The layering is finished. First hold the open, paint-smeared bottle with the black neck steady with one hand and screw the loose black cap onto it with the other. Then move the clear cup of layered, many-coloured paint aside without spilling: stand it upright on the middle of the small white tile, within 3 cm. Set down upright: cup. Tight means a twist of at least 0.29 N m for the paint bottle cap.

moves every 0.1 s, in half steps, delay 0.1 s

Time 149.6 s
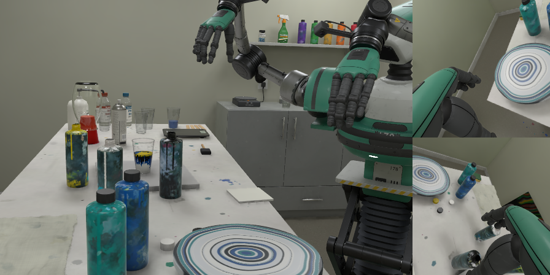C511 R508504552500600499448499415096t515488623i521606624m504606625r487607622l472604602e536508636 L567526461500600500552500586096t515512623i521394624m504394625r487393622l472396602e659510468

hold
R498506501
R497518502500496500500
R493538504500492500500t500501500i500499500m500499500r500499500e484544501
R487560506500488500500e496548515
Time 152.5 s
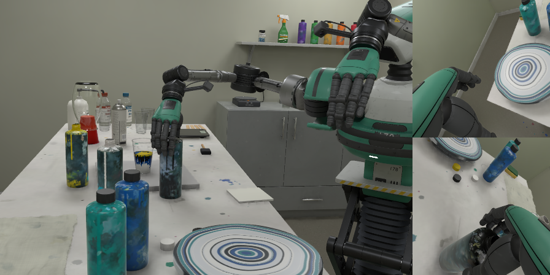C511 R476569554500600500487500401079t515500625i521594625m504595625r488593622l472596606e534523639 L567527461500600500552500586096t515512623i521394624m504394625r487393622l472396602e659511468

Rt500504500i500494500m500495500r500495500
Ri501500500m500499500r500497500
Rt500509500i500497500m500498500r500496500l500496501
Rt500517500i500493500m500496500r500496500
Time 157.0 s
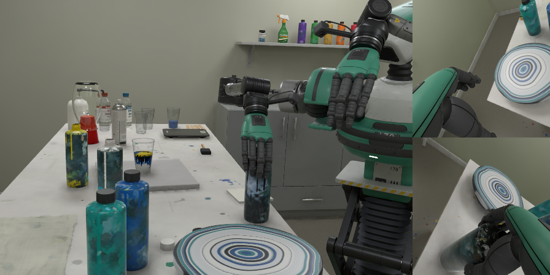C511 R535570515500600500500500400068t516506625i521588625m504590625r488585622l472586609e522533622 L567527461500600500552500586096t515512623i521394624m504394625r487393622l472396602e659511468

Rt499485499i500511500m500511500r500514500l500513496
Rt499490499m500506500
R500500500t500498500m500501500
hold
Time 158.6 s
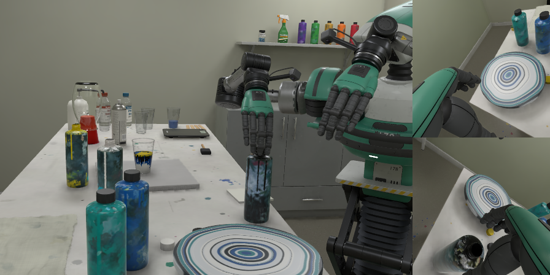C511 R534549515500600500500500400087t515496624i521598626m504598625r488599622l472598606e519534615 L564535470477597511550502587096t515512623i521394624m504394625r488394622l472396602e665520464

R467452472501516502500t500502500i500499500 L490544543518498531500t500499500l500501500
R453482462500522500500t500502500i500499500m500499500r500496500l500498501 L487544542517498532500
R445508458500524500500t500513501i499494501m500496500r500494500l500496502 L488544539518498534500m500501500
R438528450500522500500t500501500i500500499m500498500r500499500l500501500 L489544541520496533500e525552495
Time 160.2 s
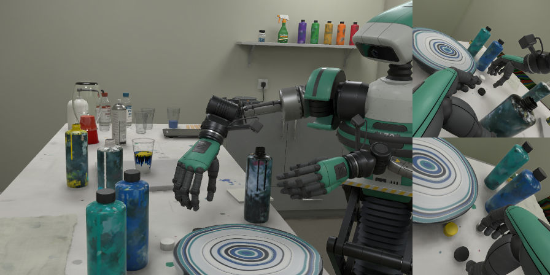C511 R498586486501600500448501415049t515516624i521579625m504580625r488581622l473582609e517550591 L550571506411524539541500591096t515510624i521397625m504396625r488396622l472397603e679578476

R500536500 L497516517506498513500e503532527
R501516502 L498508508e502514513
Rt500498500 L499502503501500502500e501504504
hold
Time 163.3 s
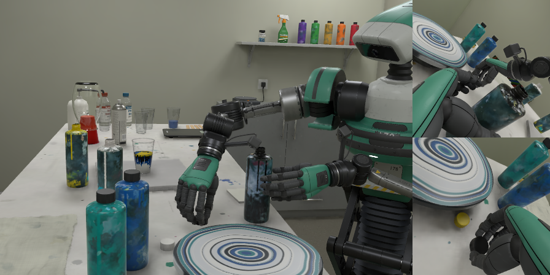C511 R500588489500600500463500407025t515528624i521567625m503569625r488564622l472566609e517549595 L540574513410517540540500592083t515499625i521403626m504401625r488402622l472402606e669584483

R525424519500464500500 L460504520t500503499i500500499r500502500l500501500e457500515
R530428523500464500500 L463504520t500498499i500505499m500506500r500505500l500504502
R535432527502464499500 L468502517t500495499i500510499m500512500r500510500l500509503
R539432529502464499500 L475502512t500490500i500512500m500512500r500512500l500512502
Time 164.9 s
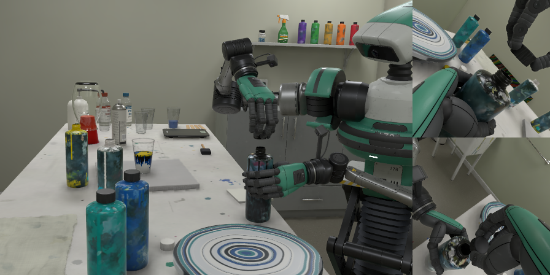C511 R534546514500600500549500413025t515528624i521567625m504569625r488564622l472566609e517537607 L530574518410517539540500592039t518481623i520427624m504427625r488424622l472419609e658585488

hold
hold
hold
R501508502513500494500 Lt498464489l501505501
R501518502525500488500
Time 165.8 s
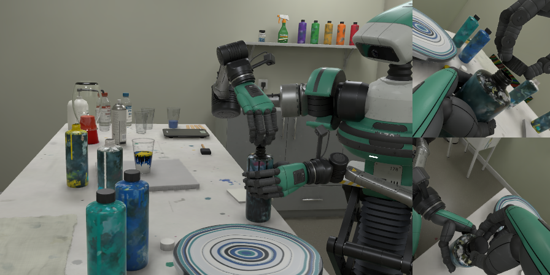C511 R534551514510597521550514414025t515528624i521567625m504569625r488564622l472566609e516540597 L530574518410517539540500592039t517481623i520427624m504427625r488424621l472419609e658585488

R502506506
R503502508498500501500
R504502507487500506500 Lt497464489l501504500
R504502507478500510500
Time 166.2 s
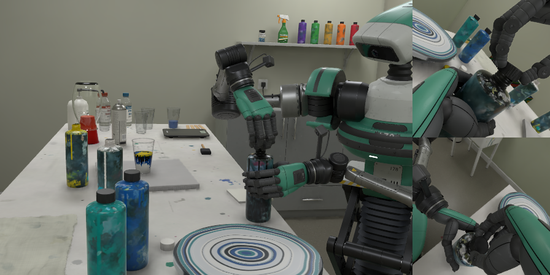C511 R535552516509597521550514414025t515528624i521567625m504569625r488564622l472566609e516540600 L530574518410517539540500592039t517481623i520427624m504427625r488424621l472418609e658585488

R503504508475500510500
R502506506478500507500 Ll501505501
R501508502483500507500
R500510500489500505500
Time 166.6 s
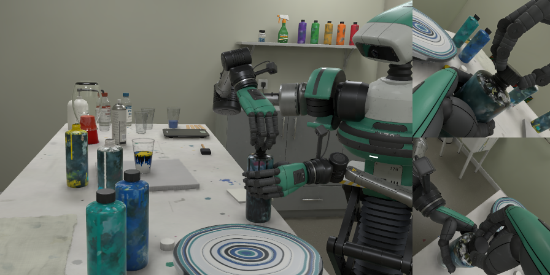C511 R535554516502600504549503413025t515528624i521567625m504569625r488564622l472566609e518537611 L530574518410517539540500592039t516481623i520427624m504427625r488424621l472418609e658585488

R500506500495500503500 Ll502504500
hold
hold
R499500498499524498500
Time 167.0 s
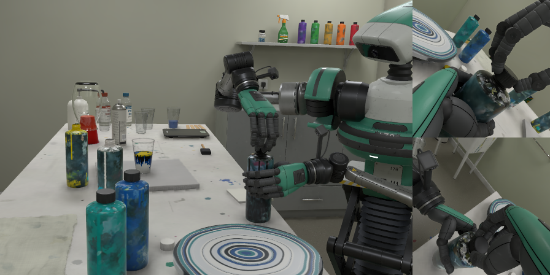C511 R535555516500600500549500413025t515528624i521567625m504569625r488564622l472566609e518537613 L530574518410517539540500592039t516481623i520427624m504427625r488424621l473418609e658585488

R501502497500552500500
R501502497500576500500
R502502496500592500500
R499502496500598500500
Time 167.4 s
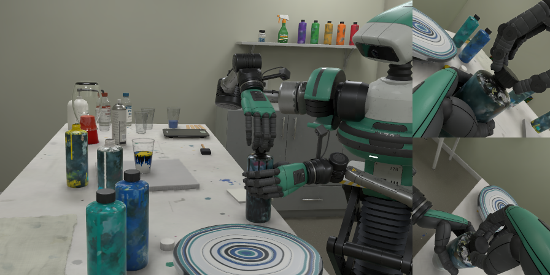C511 R535555516500600501508501400025t514528624i521567625m504569625r488564622l472566609e520534618 L530574518410517540540500592039t516481623i520427624m504427625r488424621l473418609e658585488

R498500494498600501500
R497500495498600501500e480520431 Lt497465489l500505501
R497500495498598501500
R498500497500580500500
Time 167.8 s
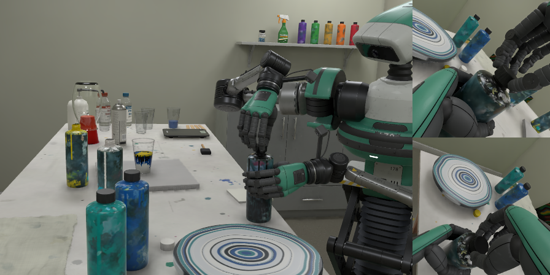C511 R535555515500600500439500420025t514528624i521567625m504569625r488564622l472566609e517538605 L530574518410517540540500592039t515481623i521427624m504427625r487424621l472418609e658585488

R498500497500560500500t503511497m500495498
R498500497500552500500e494494444
R499500498502550499500e495458460
R499500498503548501500e499426469
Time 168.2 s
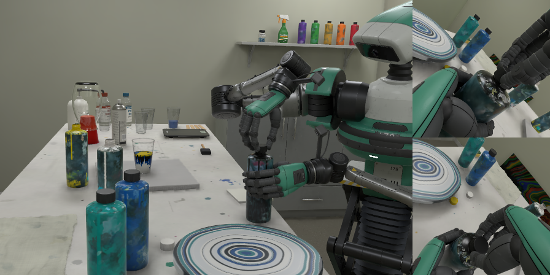C511 R535555515501600499410500456025t515528624i521566625m504569625r488564622l472566609e515536593 L530574518410518540540500592039t515481623i521428624m504427625r487424621l472418609e658585488

R499500498501546502500e503414479
R497500499500546500500e508414480 Le501502502
R497500499500548500500e515418476 Lt499465490i500520495l501504500
R497500499502566499500e523408463
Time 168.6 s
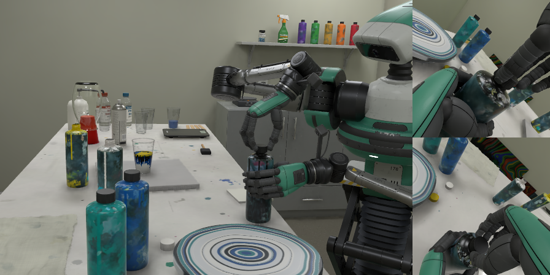C511 R535555515500600500401500490025t515528624i521566625m504568625r488564622l472566609e517518588 L530574518410517540540500592039t514481623i521428624m504427625r487424621l472418609e658585488

R494500499502584499500e536400449
R494500499501584502500e536416454
R496500501501570502500t501510498i500495499m500497500e532442462
R497500499501544502500t501504499i500498500m500499500e520466477
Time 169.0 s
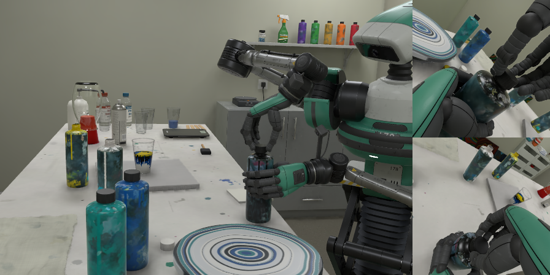C511 R535555515500600500411500545025t515528624i521566625m504568625r488564622l472566609e524500579 L530575518410517540540500592039t514481623i521428624m504427625r488423621l473417609e658585488

R498500501500520500500t500499500i500501500m500501500
R498502501500506500500i500501500r500501500l500501500e505492497
R498502501500502500500t501499500i500502500m500502500r500503500l500503500 Ll500505501
Rt501498500i500503500m500503500r500504500l500504500
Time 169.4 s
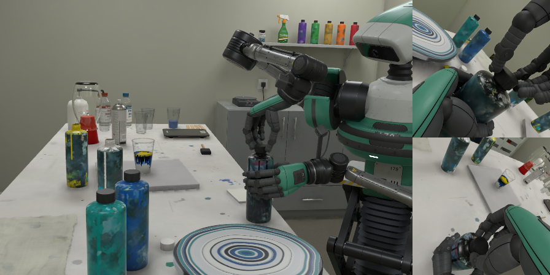C511 R534555515500600500419500558028t514526624i521568625m504570625r488564622l472566609e526498578 L530575518410518540540500592039t514481623i521428624m504427625r488423621l473417609e658585488

Rt501495500i500505500m500504500r500506500l500506500
Rt501494500r500508500l500508500
Rt500496500i500503500
hold
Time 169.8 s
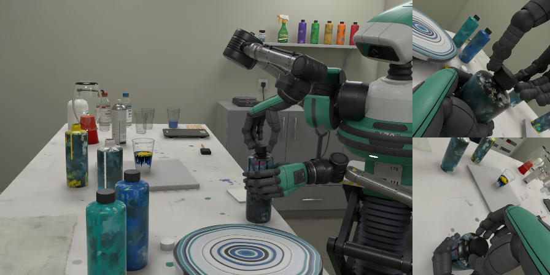C511 R534555515500600500419500558037t515521624i521572625m504574625r488572622l472574610e526498578 L530575518410517539540500592039t514481623i521428624m504427625r488423621l472417609e658585488

hold
hold
R499500498500474500500e507484517
R499500498500448500500 Lt500465490l500504500
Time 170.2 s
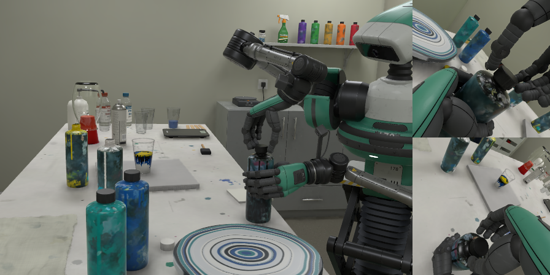C511 R534555515500600500415500552039t515520624i521573625m504574625r488574622l472576609e526497579 L530575518410517539540500592039t514481623i521428624m504427625r488423621l472417609e658585488

R503498501500424500500e490502557
R503500501499408498500
R503500501501402497500 Ll500505501
R503500501500400500500
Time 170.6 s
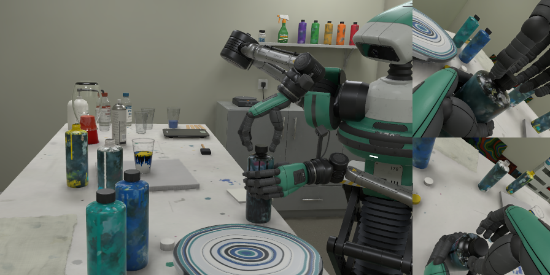C511 R535555515501600500400501491039t515520624i521573625m504574625r488574622l472576609e522501594 L530575518410517539540500592039t514481623i521428624m504427625r488423621l472417609e658585488

R501498502500400500500
R501498502500400500500
R501498502500400500500
R499500503500400500500
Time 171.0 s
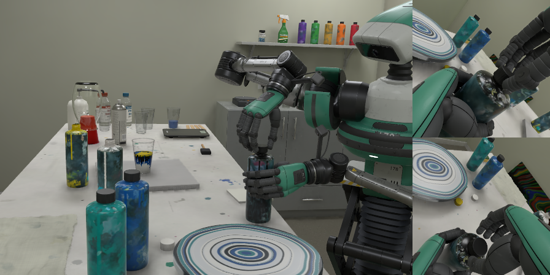C511 R535555515500600500434500425039t515520624i521573625m504574625r488574622l472576609e520518612 L530575518410517539540500592039t514481623i521428624m504427625r488423621l472417609e658585488

R498500501502400499500
R498502501501400497500
R498500501501400497500 Lt501465491l500504500
R497500502501400497500
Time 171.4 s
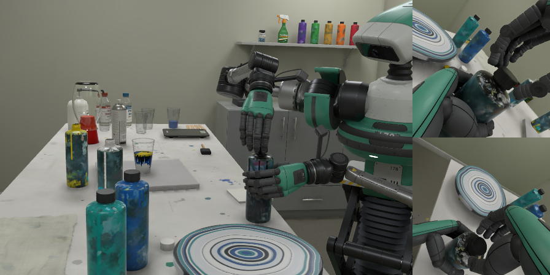C511 R535555515499600501502501400039t515520624i521573625m504574625r488574622l472576609e521527620 L530575518410517539540500592039t514481623i521428624m504427625r488423621l472417609e658585488

R497500502501398497500e494480477 L499500498
R497500499501402497500t500503500i500498500m500498500r500497500l500498500
R497498499499416498500t500509500i500492500m500492500r500491500l500493500 Lt501464490i499519496l500505501
R497500499499434498500t500502500i500499500m501500500r500495500l500494500
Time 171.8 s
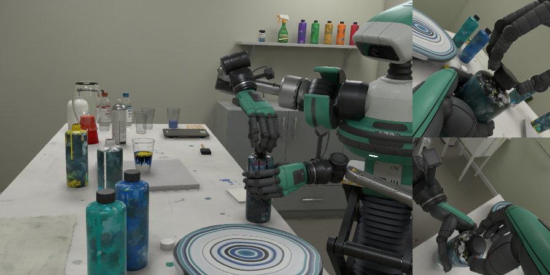C511 R534555516500600500566500425033t515523624i521571625m504571625r488571622l472574609e519522613 L530575518410517539540500592039t515481623i521428624m504428625r488424621l472418609e659585488

R499500498500462500500t500506499i500498500m500499500r500495500l500495500e497478473
R500500500t501510498i500495499m500499499l500497500
Rt501514497i500492499m500495499r500497500l500497500
Li500520495l500503500
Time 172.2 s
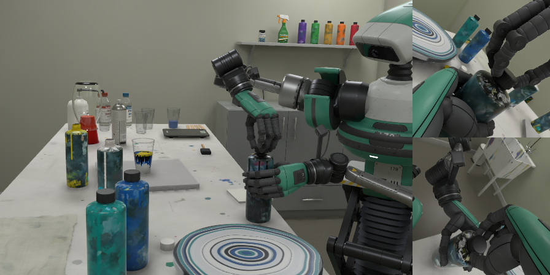C511 R534555516500600500578500437026t515528624i521569625m504569625r488566622l472568610e519519610 L530574518410517539540500592039t515481623i520428624m504428625r488424621l472418609e658585488

Rt501511497i500491498m500496500r500498500l500498500
Rt501512497r500498500l500498500
R500500500500504500500i499491498
R500500500500524500500
R500500500500550500500t502512497m500497499
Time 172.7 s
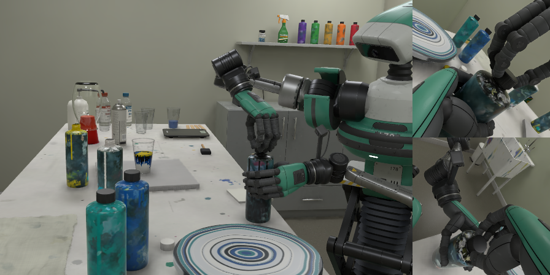C511 R534555516500600500573500431025t514528624i521569625m504568625r488563622l472565610e519520612 L530574518410517540540500592039t515481623i521428624m504428625r488424621l472418609e658585488

R500500500501576502500 Ll500504500
R502500499501592502500
R503500498498598501500
R502500496498600501500 Ll500505501
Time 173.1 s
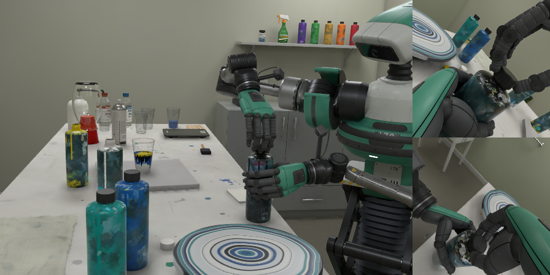C511 R534555516500600501518501402025t515528624i521568626m504567625r488563622l472565610e521526620 L530574518410517540540500592039t515481623i521428624m504428625r488424621l472418609e658585488

R501500497498600501500
R501500497500600500500e495470482
R499500496500600500500
R499500496500600500500e493428440
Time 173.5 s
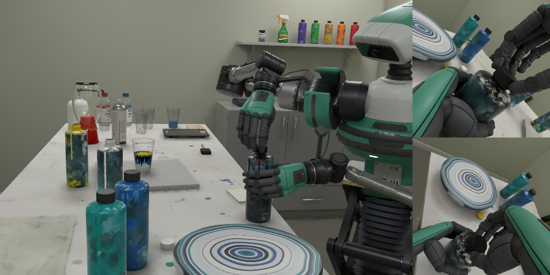C511 R535555516501600500447501415025t515528624i521568626m504567625r488563622l472565610e520521616 L530574518410517540540500592039t515481623i521428624m504428625r488424621l472418609e658585488

R499500496498602501500 Lt500465491m501509497r501509498l501504500
R498500497501602502500
R498500497501600502500e513420402
R498500497501600502500
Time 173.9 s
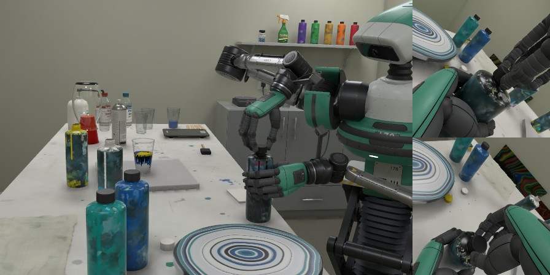C511 R535555515501600499404500473025t514528624i521568626m504567625r488563622l472565610e521505599 L530575518410517540540500592039t516481623i521428624m504428624r488424621l472418609e658585488

R496500498503602501500
R496502498503598501500e521462413
R499502498503584501500e526462432
R500500500503566501500t503510498i500494499e527466451 Lt498465490m500508497
